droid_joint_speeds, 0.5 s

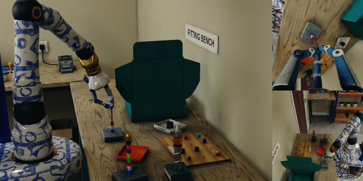R joints -93 -2 -49 131 -24 37 61, 363 210 999, 34 2 -94, 94 1 34, 8, tips 0 -8 146, 13 7 148, -12 6 148. Torso joints 518. Base. Camera 179 -1391 1554, 18 94 -30, 98 -19 -3

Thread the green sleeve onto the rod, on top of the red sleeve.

[0.12, 0.34, 0.00, 0.14, 0.34, -0.43, -0.26, 1.00, 0.000, 0.000, 0.000, 0.000, 0.000, 0.000, 0.000, 0.000, 0.000, 0.000, 0.000, 0.000, 0.000]
